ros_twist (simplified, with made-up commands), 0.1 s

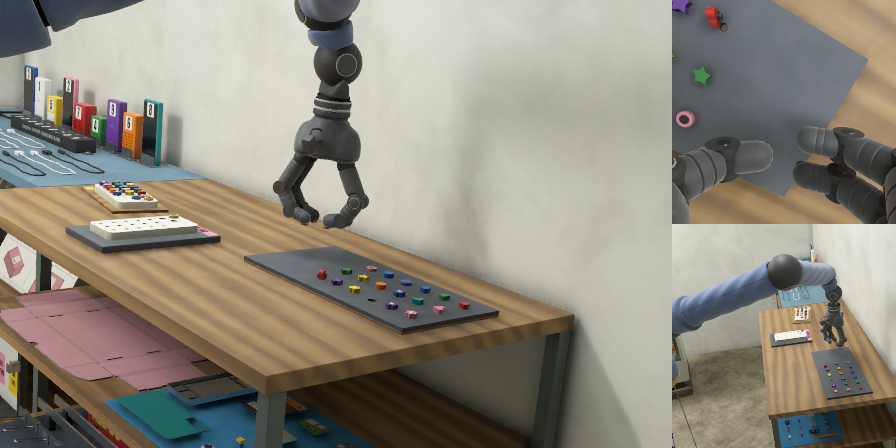R 558 -798 66, 2 3 -100, 61 79 4, 16, tips 0 -20 159, 15 18 160, -15 18 160. Base. Camera -1002 -502 429, 95 -20 -22, -18 -98 9

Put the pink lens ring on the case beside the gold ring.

twist: {linear: {x: -0.130, y: -0.176, z: -0.030}, angular: {x: -0.03, y: 0.00, z: 0.15}}
gripper: {position: 0.016}
thumb: {thumb_x: 0.000, thumb_y: 0.000, thumb_z: 0.000}
index: {index_x: 0.000, index_y: 0.000, index_z: 0.000}
middle: {middle_x: 0.000, middle_y: 0.000, middle_z: 0.000}
cmd_vel: {linear: {x: 0.000, y: 0.000}, angular: {z: 0.00}}
